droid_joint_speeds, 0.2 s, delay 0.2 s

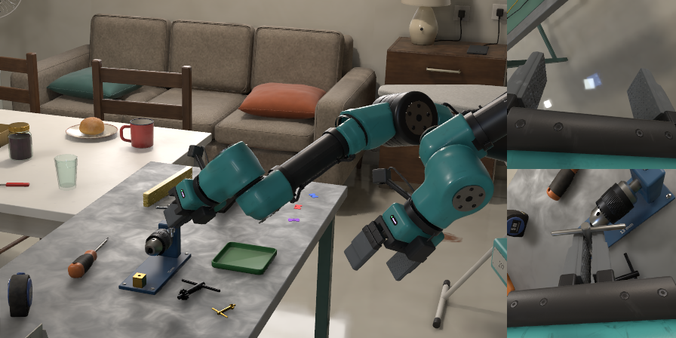R joints -24 73 48 -72 58 -64, 904 18 142, 62 -39 -68, -73 -61 -31, 7. L joints 7 12 115 0 18 102, 576 376 211, 57 -21 -79, -77 -47 -42, 94. Camera 859 1574 789, -7 -94 -33, -100 7 2

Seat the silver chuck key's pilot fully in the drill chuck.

[0.06, 0.03, 0.15, -0.74, -0.06, 0.10, 1.00, 0.00, 0.00, 0.00, 0.00, 0.00, 0.00, 0.00]
